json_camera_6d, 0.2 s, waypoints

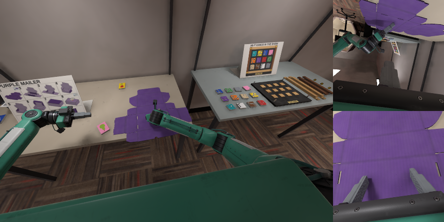R -94 34 822, -19 -1 98, 96 -21 18, 90. L -431 21 614, 91 -8 40, -33 -71 62, 0. Base. Camera 1449, 0 -65 -76
{"right": {"position": [-0.094, 0.034, 0.822], "rotation": [-0.205, -0.978, -0.050, 0.961, -0.211, 0.182], "gripper": 0.090}, "left": {"position": [-0.431, 0.021, 0.614], "rotation": [-0.239, 0.696, 0.677, -0.334, -0.714, 0.616], "gripper": 0.000}, "base": [0.000, 0.000, 0.000]}

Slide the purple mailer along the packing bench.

{"right": {"position": [-0.085, 0.068, 0.809], "rotation": [-0.218, -0.976, -0.012, 0.960, -0.217, 0.177], "gripper": 0.090}, "left": {"position": [-0.431, 0.021, 0.614], "rotation": [-0.239, 0.697, 0.676, -0.334, -0.713, 0.616], "gripper": 0.000}, "base": [0.000, 0.000, 0.000]}
